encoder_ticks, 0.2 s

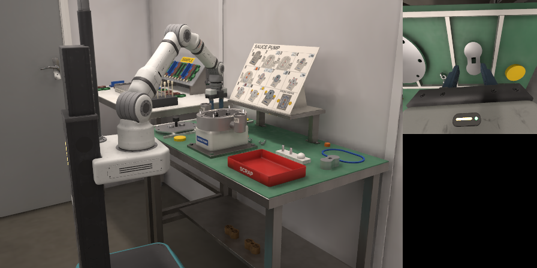R joints -35 45 79 0 56 -68, 584 360 67, 0 -1 -100, 98 21 0, 48. Torso joints 420. Base. Camera -307 -1525 529, 38 89 -27, 92 -40 -2
1655,2557,2951,2045,2687,1280,48,420,0,0,2048

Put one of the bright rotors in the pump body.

1651,2582,2924,2047,2684,1283,48,420,0,0,2048
